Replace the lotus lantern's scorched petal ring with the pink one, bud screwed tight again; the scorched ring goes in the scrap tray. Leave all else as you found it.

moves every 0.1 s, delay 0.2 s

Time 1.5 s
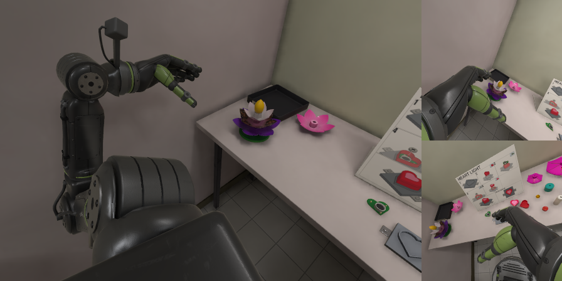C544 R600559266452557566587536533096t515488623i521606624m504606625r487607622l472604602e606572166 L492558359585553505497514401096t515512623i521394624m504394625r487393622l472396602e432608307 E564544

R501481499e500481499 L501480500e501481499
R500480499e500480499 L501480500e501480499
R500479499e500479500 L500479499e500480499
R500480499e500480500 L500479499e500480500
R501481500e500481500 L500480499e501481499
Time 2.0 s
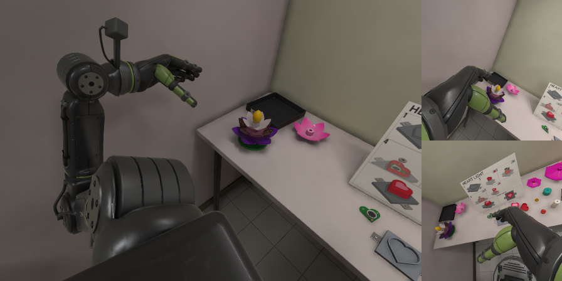C544 R600559266452557566587536533096t515488623i521606624m504606625r487607622l472604602e606572166 L492558359585553505497514401096t515512623i521394624m504394625r487393622l472396602e432608307 E564544

R501484499e499483499 L501484499e502484495
R500490499e499488498 L501490499e502489494
R500496499 L500495499e501496497
hold
hold
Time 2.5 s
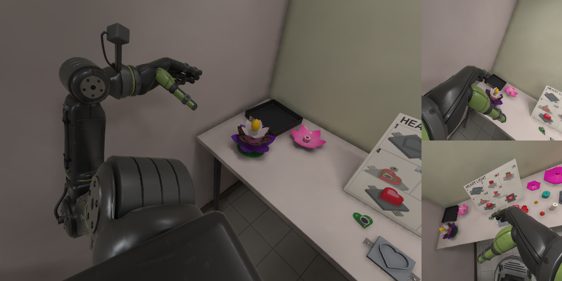C544 R600561266452557566587536533096t515488623i521606624m504606625r487607622l472604602e605572165 L492560359584553505497513401096t515512623i521394624m504394625r487393622l472396602e432608305 E564544

hold
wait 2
Rr500499500
Ri501500500m501500500r500480501l501492504
Ri502500500m502500500r501448487l503463506
Rr502437457l507439486
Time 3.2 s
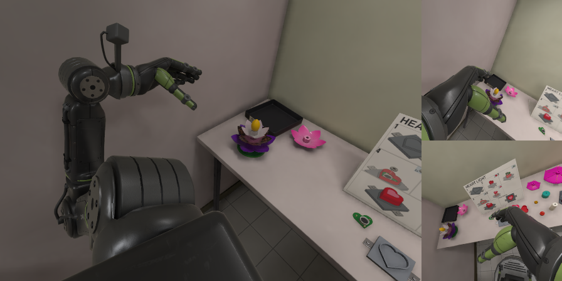C544 R600561266452557566587536533096t515488623i521606624m504606625r487606622l472604602e605572165 L492560359585553505497513401096t515512623i521394624m504394625r487393622l472396602e432608305 E564544

Ri502500500r502458447l506446460
Rr502485460l505473455
Rr501498486l501496473
Rr500500498l500500491
Rr500500498
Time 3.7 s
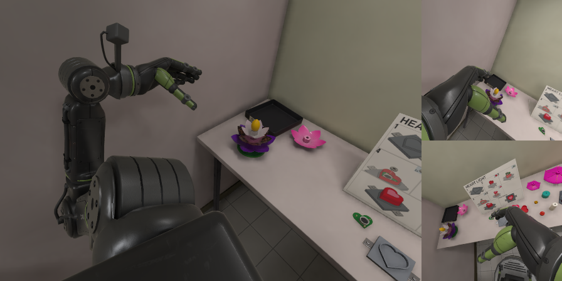C544 R600561266452557566587536533096t515488623i524605624m506606625r490540572l479538572e605572165 L492560359585553505497513401096t515512623i521394624m504394625r487393622l472396602e432608306 E564544

R499499500501500501500r500501497l500500498
R496498502501499503500r500500498
R492498505502498505500r500500499l500500498e501499502
R487497509504498508500r500500499l500500498e501499502
R483496511505497512500e500502503
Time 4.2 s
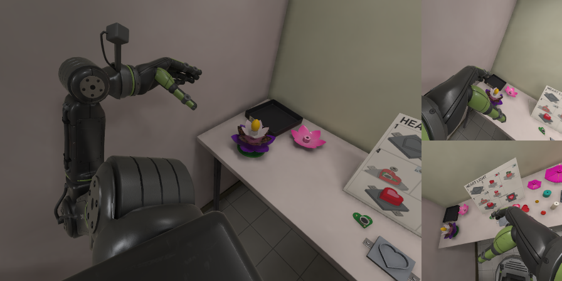C544 R599561267450556566586538533096t515488623i524605624m506606625r490540567l479539562e605572166 L492560359585553505497514401096t515512623i521394624m504394625r487393622l472396602e432608306 E564544

R478495513506496516500e500502504
R476493515507496519500e501501505
R473491516507496522500e501502507
R470488517507496526500e501501507
R470485517507496530500e501501507
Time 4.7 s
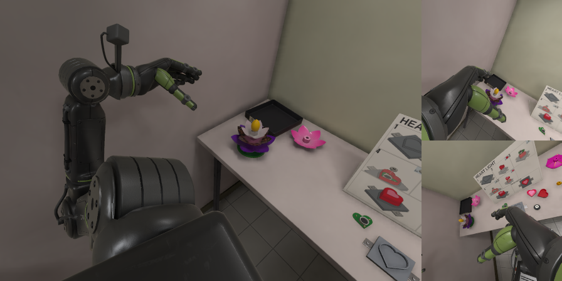C544 R588558274435535567573554542096t515488623i524605624m506606625r490540566l478539560e606572168 L492560359585553505497514401096t515512623i521394624m504394625r487393622l472396602e432608305 E564544

R471482517506497535500e501502508
R474480516504498538500e501502509
R478477516503498542500e501502510
R484477517501499545500e501501510
R491479518498501548500e500502512
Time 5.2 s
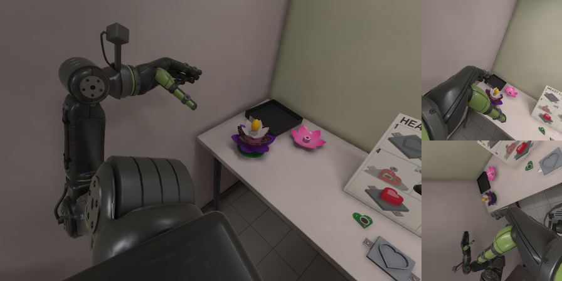C544 R571548284425484564528580553096t515488623i524605624m506606625r490540566l478539560e606573172 L492560359585553505497513401096t515512623i521394624m504394625r487393622l472396602e432608305 E564544

R500482520495502550500e500503512
R508488522493502553500e500503513
R516495525490504556500e500502514
R522504527488506557500e500502514
R526515529486507559500
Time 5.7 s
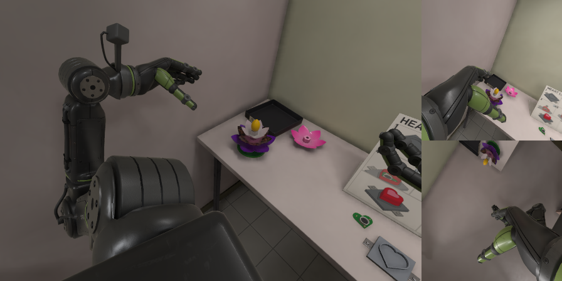C544 R570535295468435569452574548096t515488623i524605624m506606625r490540566l478539560e607574179 L492560359585553505497513401096t515512623i521394624m504394625r487393622l472396602e432608305 E564544

R529527530484508559500
R529537530482510561500
R527545527481513561500
R523552524481515561500
R518556521481518561500e497494528
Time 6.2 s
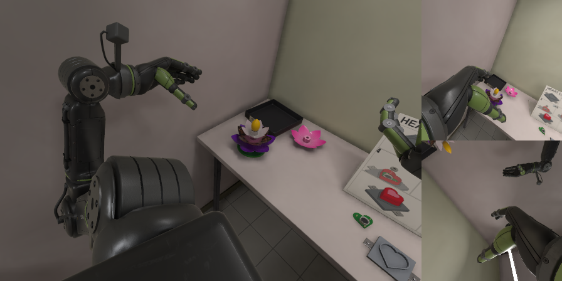C544 R587547313543467584412503547096t515488623i524605624m506606625r490540566l478539560e606574189 L492560359585553505497513401096t515512623i521394624m504394625r487393622l472396602e432608305 E564544

R513556516482521559500e497488530
R508550510485524554500e496486530
R504543505488526549500e495486529
R502536501490528544500e494485528
R500531497491530538500e493485527
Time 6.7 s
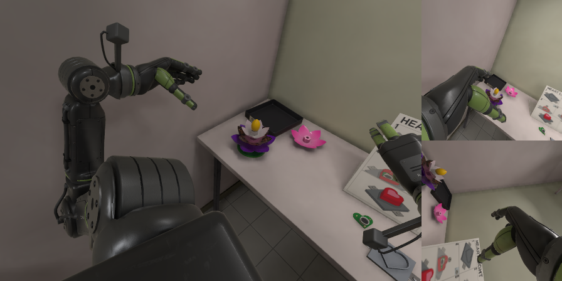C544 R596581323556558559468449580096t515488623i524605624m506606625r490540566l478539560e605571203 L492560359584553505497513401096t515512623i521394624m504394625r487393622l472396602e432608305 E564544

R499525493492531533500e492483527
R499521490493533529500e492483524
R499517489494533524500e491484523
R498513487495532519500e490488522
R498510486495532516500e490486520
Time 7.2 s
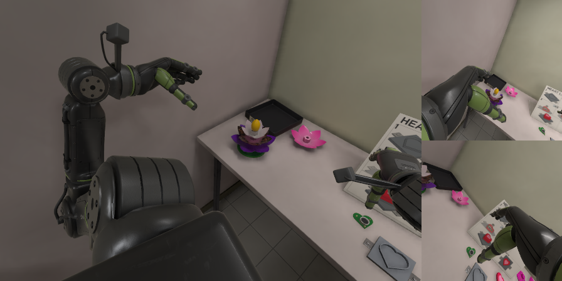C544 R595600320523595523549469581096t515488623i524605624m506606625r490540566l478539560e601562216 L492560359585553505497513401096t515512623i521394624m504394625r487393622l472396602e432608305 E564544

R498506485496530512500e490487519
R498504485496529509500e490488517
R498502485497526507500e491488515
R498500486497524504500e491491513
R498499486497522502500e491493513
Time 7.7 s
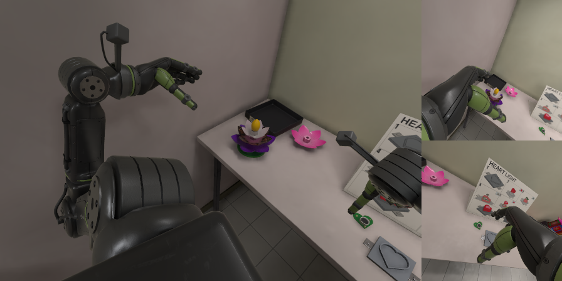C544 R593606312503600507591495540096t515488623i524605624m506606625r490540566l478539560e597556226 L492560359585553505497513401096t515512623i521394624m504394625r487393622l472396602e432608305 E564544

R497498488498519502500e493493511
R498498489498516501500e493494508
R498497490498513500500e494494507
R498497492499510499500e495495506
R499497495499507499500e495496506
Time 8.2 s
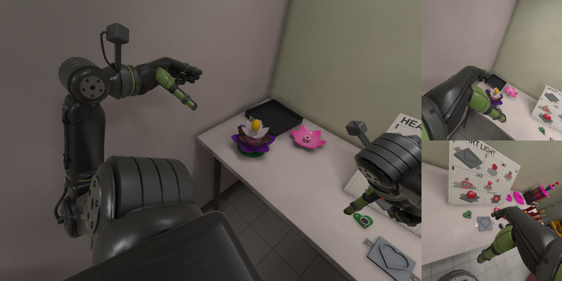C544 R592606305499600502600501502096t515488623i524605624m506606625r490540566l478539560e593551231 L492560359585553505497513401096t515512623i521394624m504394625r487393622l472396602e432608305 E564544

R500498496499505500500
hold
hold
hold
hold
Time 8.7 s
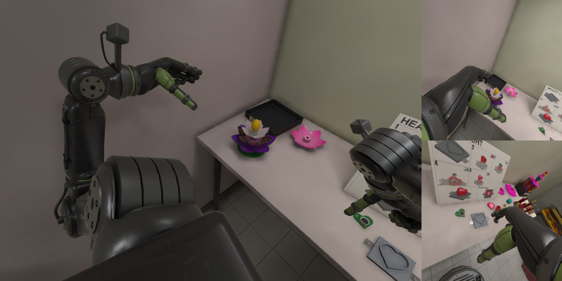C544 R592605303500600500599500489096t515488623i524605624m506606625r490540566l478539560e592550233 L492560359585553505497513401096t515512623i521394624m504394625r487393622l472396602e432608305 E564544

hold
R499498498
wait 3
Rt500508501i500489501m500492500 L502501497501502501500
Rt500512501i500485501m500488500 L504503496502504501500
Rt500513501i500487500m500488500 L506507494504506502500
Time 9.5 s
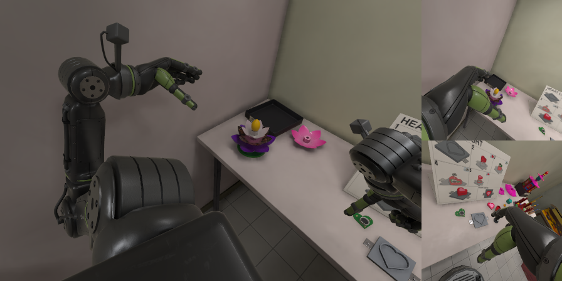C544 R592605303500600500599500490096t515488623i524605624m506606625r490540566l478539560e592550232 L492560359585553505497513401096t515512623i521394624m504394625r487393622l472396602e432608305 E564544

Rt500512500i500489500m500488500 L509512493506509503500
Rt500513500i500488500m500488500 L512515491507512504500
Rt500513500i500488500m500488500 L514517489508515505500
Rt500510500i500495500m500489500 L514518489509515505500
Rt500504500i500497500m500495500 L515518489509515505500
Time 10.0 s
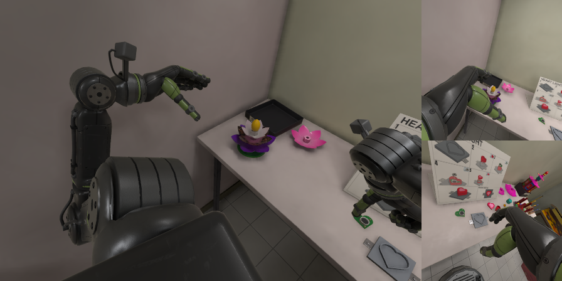C544 R592605303500600500599500489065t515506624i524585626m506588625r490540566l478539560e592550232 L496566356582557497482521404096t515512623i521394624m504394625r487393622l472396602e435612302 E564544

Rt500503500m501496500 L515518488509515505500
Rt500506499i499495499m500497499r500500499l501500499 L514518488509515505500
Rt500501500i500499500m500499500r500501500l501500500 L514518489509515505500
Rr500500501 L515518489509515505500
Rr500500501 L515518488509515505500
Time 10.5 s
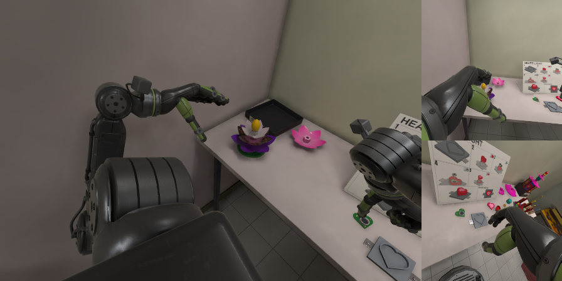C544 R592605303500600500599500489046t515517624i524577625m506577625r490540566l479539560e592550232 L504577350573567485453533418096t515512623i521394624m504394625r487393622l472396602e440616298 E564544

L514518488508514505500
L514518488508515505500
L515518488509515505500
L515518488509515505500
L515518488509515505500
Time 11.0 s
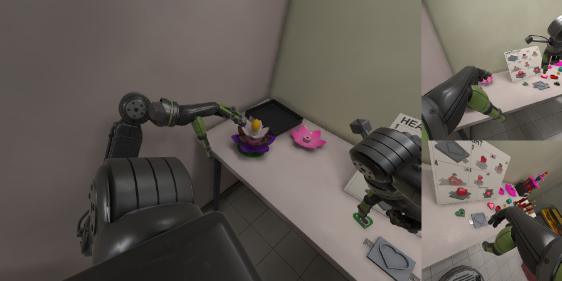C544 R592605303500600500599500490046t515516624i524577625m506578625r490540566l479539560e592550232 L511588344560576477429538441096t515512623i521394624m504394625r487393622l472396602e442618297 E564544

L515518488509514505500
L515518487509515505500
L514518488509515505500
L514518488509514505500
L515518487509514505500
